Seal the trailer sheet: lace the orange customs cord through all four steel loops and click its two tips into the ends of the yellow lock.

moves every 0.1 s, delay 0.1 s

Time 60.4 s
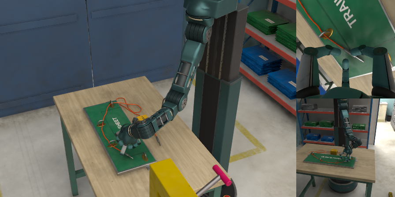C534 R470820616475594523569534436027t500478636i519511637m481511636e533770647

R496517502500496500500
R498514502
R500509501
hold
hold
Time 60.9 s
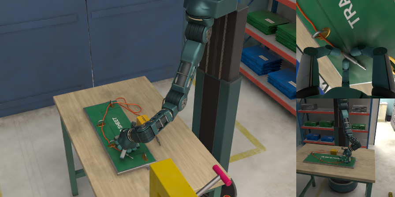C534 R469827617474594522571534439027t500478636i519511636m481511636e533771648

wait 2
Rt500506500i496498500m504498500
hold
Rt500505500i496498500m504498500
Rt500504500i496498500m504497500
Rt500504500i496498500m504498500
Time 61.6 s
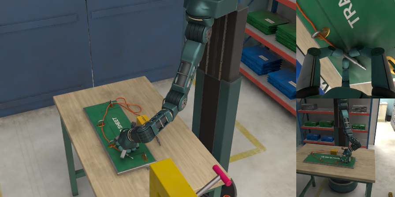C534 R469827617474594522571534439016t500484637i515509636m486508637e533771648

Rt500504500i496498500m504497500
Rt500499500i496497500m504497500
Rt500501498i498499498m503498498
Rt500505496i493496494m507496494
Rt500508494i489494490m511494490
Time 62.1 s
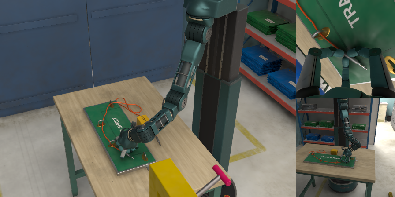C534 R469827617474594522571534439011t500486636i513507637m488507637e533771648

R501495499t500508495i488493491
R503486496500499500500t500508495m512493491
R508485487500497500500
R515493476500495500500i488493492
R519501468500493500500
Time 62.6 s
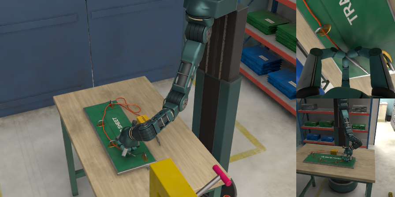C534 R472822613473594521573534441008t500489635i512507636m489506636e534771648

R521503465500493500500
R521503464500493500500
R521503465500493500500
R518504469500490500500
R513504476500487500500
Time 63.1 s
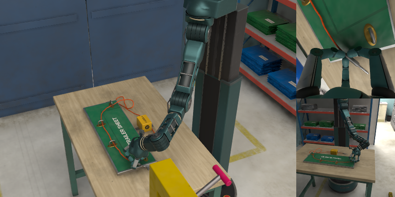C534 R483824595470594518580535451008t500490635i512507636m489506636e537765638

R504503488499484499500
R495502502499482499500
R488501512500481500500
R485500516500481500500
R485500516499481500500
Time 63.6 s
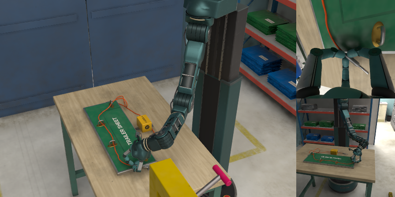C534 R481825593467594509591534478008t500490635i512507636m489506636e541771644

R485500517499481501500
R484501517500481501500
R484501516500481500500
R489501515500483500500
R498500513500487500500
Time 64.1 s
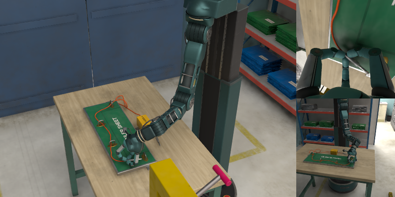C534 R473825601466594496593534511008t500490635i512507636m489506636e543779661

R503500509500492500500
R503500504
hold
hold
hold
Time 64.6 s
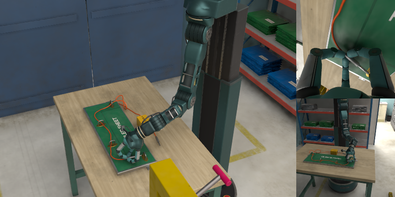C534 R474826604467594493592534520008t500490635i512507636m489506636e545781667

hold
hold
hold
hold
hold
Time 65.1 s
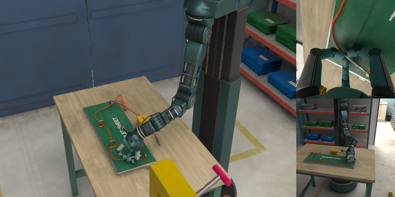C534 R474826604467594493592534520008t500490635i512507636m489506636e545781667

hold
hold
hold
hold
hold
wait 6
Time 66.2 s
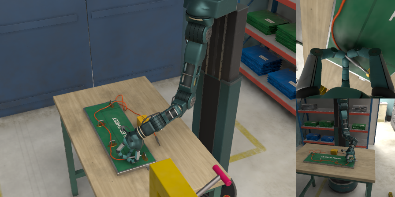C534 R474826604467594493592534520008t500490635i512507636m489506636e545781667

hold
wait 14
R508501502500498500500
R515502503500497500500
R519502504
R518501504
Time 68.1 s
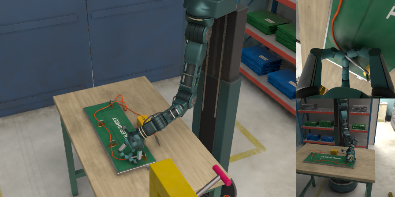C534 R477826605467594492591534522008t500490635i512507636m489506636e547782669

R517501504
R517501503
R517500503
R515501503500500500500
R509500502
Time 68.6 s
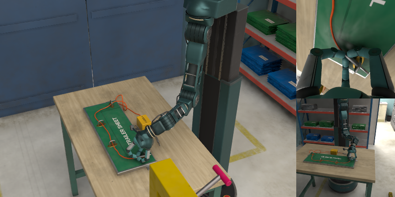C534 R486826607467594492591534522008t500490635i512507636m489506636e551783674

hold
hold
hold
hold
hold
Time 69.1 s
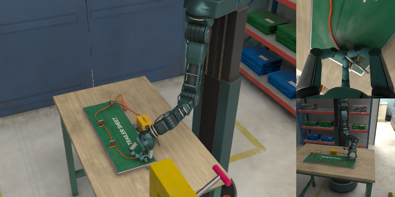C534 R488826607466594492591534522008t500490635i512507636m489506636e552783675

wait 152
Rt500506496
R500499500t500501498i494496495m506496495
Rt500494501i501501499m498501499
Rt500491502i505503500m495503500
Rt500491502m494503500
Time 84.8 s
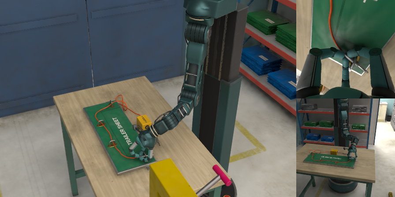C534 R488826607467594492591534522014t500485635i514508636m487507636e552783675

R500498500t500496501i505503501m495503501
R500490500i502501501m498501501
R500482500499502499500
R502481500497507497500i499500500
R506486500495512495500
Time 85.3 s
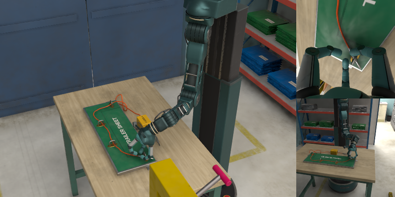C534 R488821607467594491592534519023t500481636i518510637m483510637e552783675

R508493500494515494500
R508497500494516494500
R509499500493516493500
R509500500493516493500
R509500500494515494500
